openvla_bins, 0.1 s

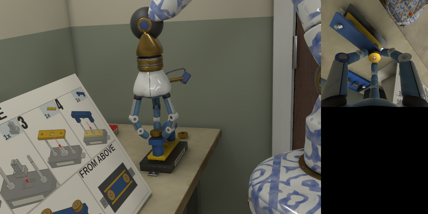R -11 56 900, 8 96 28, -9 29 -95, 37, tips 0 -26 147, 23 13 147, -23 13 147. Base. Camera 408, -7 -96 -29

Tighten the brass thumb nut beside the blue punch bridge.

128 128 128 125 88 117 63 128 129 128 127 127 128 129 127 128 128 128 128
